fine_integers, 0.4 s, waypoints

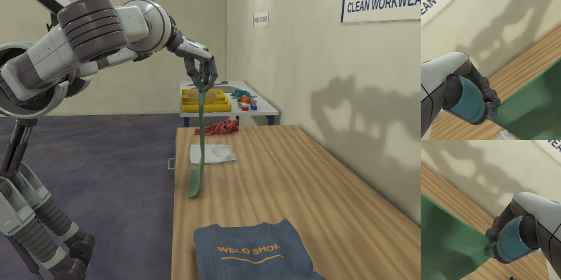R 627 -89 1227, 17 1 -99, 98 14 17, 0, tips 21 49 154, 31 64 155, 6 63 153. L 628 157 1239, 17 0 -99, -98 14 -17, 0, tips 20 -49 153, 32 -61 155, 6 -63 155. Base. Camera 542 -1377 1417, 8 95 -29, 100 -9 0
62715,-8873,122656,19756,22728,1771,0,2077,4871,15367,3098,6395,15533,573,6255,15334,62828,15709,123912,-19717,22738,-1727,0,1980,-4919,15291,3223,-6107,15453,637,-6273,15462,0,0,0

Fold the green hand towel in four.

66392,-9039,119913,19843,22799,1576,0,2451,7734,14156,2847,4319,14606,645,5560,14982,66575,15612,121116,-19824,22822,-1556,0,2454,-7515,14255,2851,-4354,14624,665,-5341,15049,2,11,0
